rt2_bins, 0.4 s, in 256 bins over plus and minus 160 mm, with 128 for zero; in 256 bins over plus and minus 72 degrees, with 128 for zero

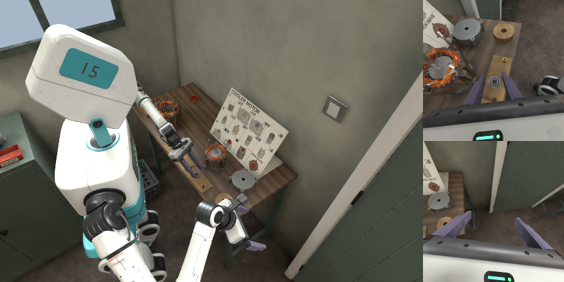R 490 -297 1021, 61 3 -79, 4 -100 0, 128. L 388 133 829, 40 -44 -80, -74 -67 0, 48. Camera 243 -632 1891, 19 65 -73, 96 -28 0

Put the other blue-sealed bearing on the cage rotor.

0 128 128 128 128 128 128 0 128 128 113 128 128 128 159
